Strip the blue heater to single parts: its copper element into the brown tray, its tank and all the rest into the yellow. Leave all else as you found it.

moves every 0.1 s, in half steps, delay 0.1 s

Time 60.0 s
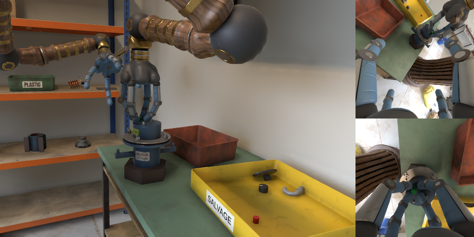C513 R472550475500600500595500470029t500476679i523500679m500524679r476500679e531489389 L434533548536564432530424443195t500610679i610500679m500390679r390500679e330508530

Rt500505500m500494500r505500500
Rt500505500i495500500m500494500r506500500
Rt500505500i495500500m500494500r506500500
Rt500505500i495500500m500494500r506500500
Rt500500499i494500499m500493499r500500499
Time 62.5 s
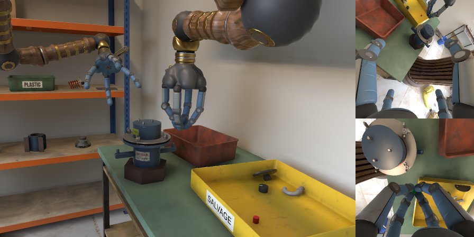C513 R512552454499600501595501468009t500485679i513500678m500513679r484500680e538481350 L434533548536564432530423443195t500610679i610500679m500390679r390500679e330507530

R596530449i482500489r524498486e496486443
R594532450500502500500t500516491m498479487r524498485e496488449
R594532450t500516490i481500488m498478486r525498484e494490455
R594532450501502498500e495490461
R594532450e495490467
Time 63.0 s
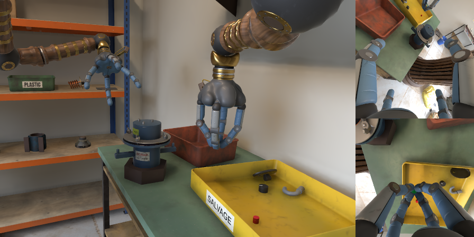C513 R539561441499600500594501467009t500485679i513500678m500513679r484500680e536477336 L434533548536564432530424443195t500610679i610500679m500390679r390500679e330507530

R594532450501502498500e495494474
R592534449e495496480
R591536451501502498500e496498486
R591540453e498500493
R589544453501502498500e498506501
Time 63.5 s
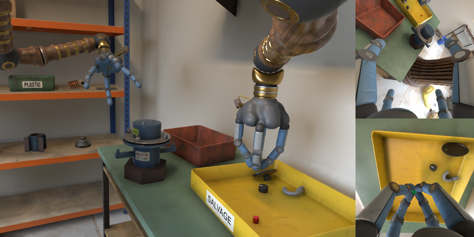C513 R564571428499600500594501465009t500485679i513500678m500513679r484500680e535476330 L434533548536565433530424443195t500610679i610500679m500390679r390500679e330508530

R586548454e498508508
R574550461e500510515
R554550470
R532546482t499517490i481499488m497479487
R515542492
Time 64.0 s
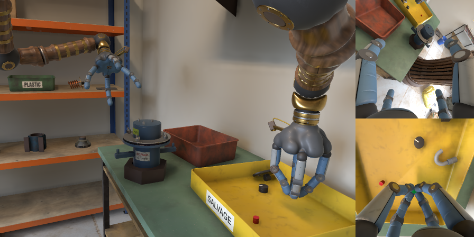C513 R584585417499600500594501465009t500485679i513500678m500513679r484500680e534480333 L435533548536565433530424443195t500610679i610500679m500390679r390500679e330508530

R502540499
R498540499
R498530499e499510516
hold
hold
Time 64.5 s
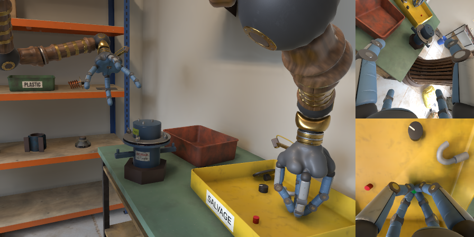C513 R585595417499600500594501465009t500485679i513500678m499513679r485500679e533483336 L434533548536565433530424443195t500610679i610500679m500390679r390500679e330508530

hold
Lt500493503i496500502m500504502r504500502
Lt500459512i478498508m500522509r522499509
Lt500420509i451497512m499549512r549498512
Lt500393491i436495509m499564509r564497509
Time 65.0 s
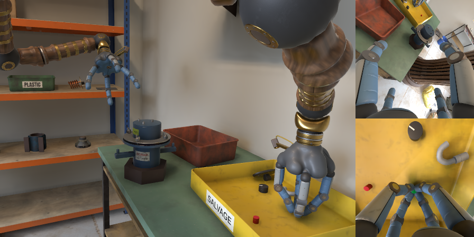C513 R585595417500600500594500465009t500485679i513500678m499513679r485500679e533483336 L434533548536564433530424443142t500571690i591498686m500409687r409499687e330508530

Lt500400468i446496504m499555504r555497504
Lt500438471i466498500
Li486499499m500514499r514499499
Lt500495497i494500499m500506498r506500498
Lt500507505i489502490m500512490r512501490
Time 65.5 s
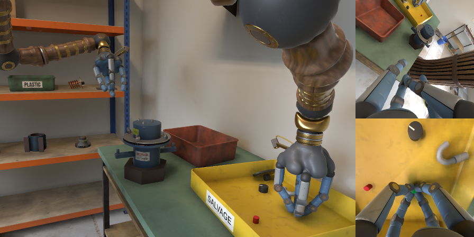C513 R585595417500600500594500465009t500485679i513500678m499513679r485500679e533483336 L434533548536564432530424443000t500473662i537495690m499463690r463496690e330508530

Lt500513509i487504471m501509470r508503470
Lt500522515i495505450m501506451r505503451
Li508503452m501494452r495502455
Lt500519513i512502474m501501466r490501475
Lt500510505m500497486
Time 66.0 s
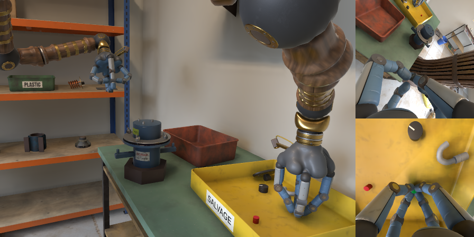C513 R585595417500600500594500465009t500485679i513500678m499513679r485500679e533483336 L434533548536564433530424443005t500493675i529500635m500468637r472499637e330508530

Lt500507503i505500497m500496496r494501497
Lm500499495r497500496
R499498498t499517490i482499489r525499484 Lr498500496
Rt499517490 Lt500501501
R498500499t499517490
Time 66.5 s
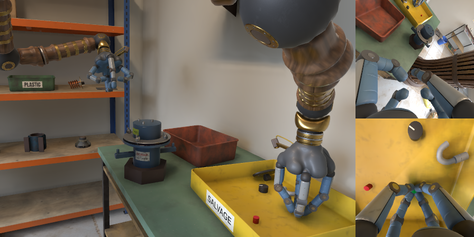C513 R586595417500600500594500465009t500485679i513500678m499513679r485500679e533483336 L435533548536564433530424443014t500500678i534500632m500466632r466500632e330508530

Rt499517490
R499498498t499517490
Rt499517490
Rt499517490r526498484
Rt499517490
Rt499517490
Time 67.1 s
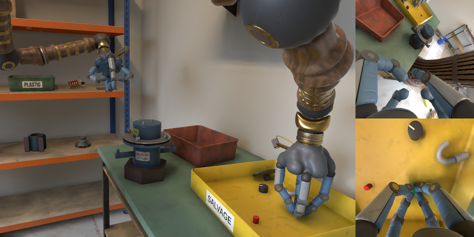C513 R586594417500600500594500465009t500485679i513500678m499513679r485500680e533483336 L434533548536564433530424443014t500500679i534500632m500466632r466500632e330508530

R498500499t499509495i491499495m499489494r514499493 L502500494
R498502501t500501500i499500500m500499500r501500500 L506500485e500492508
R498504501t500499500i501500500m500501500r499500500 L510500478e495488511
Rt500498500i502500500m500501500r499500500 L513500477500500500500e495488511
Rt500498499i502500499m500502499r498500499 L516502473e500496506
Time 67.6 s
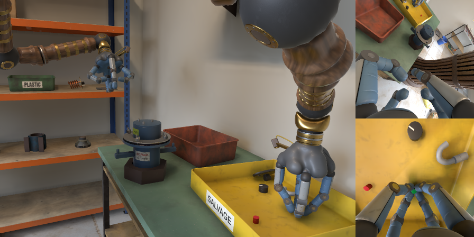C513 R585595417500600500594500465012t500484680i514500679m500515680r483501680e533483336 L436534544536565432530424443014t500500679i534500632m500466632r466500632e328506531

R499504498500498500500t500498499i502500499m500503499r497500499 L521502464e507506498
R499490498t500492499i509500499m500510499r491499499 L524502459
R499464498500502500500t500486500i515500501m500515500r484499500 L525504457
R499442498t500483500i518500501m500518501r482499500 L525504455
R499430498t500483500i519500501m500518501r482500500e511468482 L524502453
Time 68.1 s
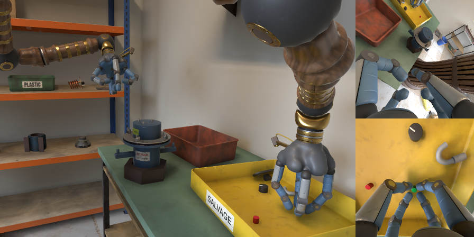C513 R585590417500600500594500465034t500472679i525500678m500526678r473500678e534481333 L443535535535565432530424443014t500500679i534500632m500466632r466500632e331509528

R494428500t500483500i519500500m500518500r483500500e515464485 L525504455
R488428505501498502500t500483500i519500500m500519500r483500500e514466487 L527506456
R468432516499490502500t500483500i519500500m500519500r482500500e511472491 L525506455
R442438529500480500500t500483500i519500500m500519500r482500500e510474495 L525506455
R417448541500470500500t500484500i517500500m500517500r483500500e510478501 L525508455
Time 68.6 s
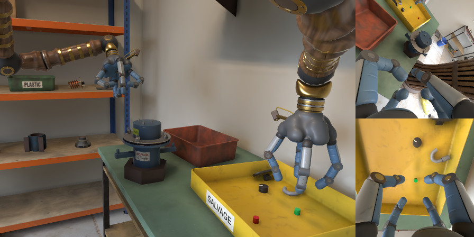C513 R581571420500600501595500470088t500446679i553500678m500553679r447500679e537472328 L450536522535565432530424443014t500500679i534500632m500466632r466500632e334514524

R408454544499460502500e513480512 L525510455
R405462548499454502500e517482521 L525510455
R405466548499452502500e517482528 L525510455498502499500
R405470548499452502500e519484537 L525512457
R405472549499452502500e519486541 L524514461
